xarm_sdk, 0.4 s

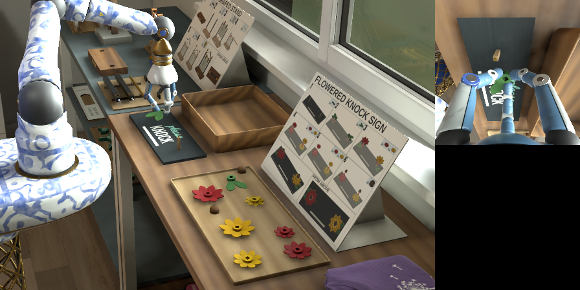R 464 236 54, 0 0 -100, 85 -53 0, 17, tips 0 -18 147, 11 7 145, -16 10 147. Base. Camera -207 -1604 930, 38 81 -46, 91 -41 2
arm.set_servo_cartesian([463.6, 236.3, 53.7, -180.0, 0.2, 57.9])
arm.set_gripper_position(105)
arm.move_thumb(0.0, -18.3, 147.2)
arm.move_index(11.2, 7.0, 145.0)
arm.move_middle(-16.0, 9.8, 146.7)
base.move(0.0, 0.0, 0.0)

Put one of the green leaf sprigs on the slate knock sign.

arm.set_servo_cartesian([463.4, 235.8, 61.5, -179.9, 0.3, 57.9])
arm.set_gripper_position(16)
arm.move_thumb(0.0, -12.5, 145.1)
arm.move_index(8.8, 5.2, 143.9)
arm.move_middle(-10.6, 3.4, 143.7)
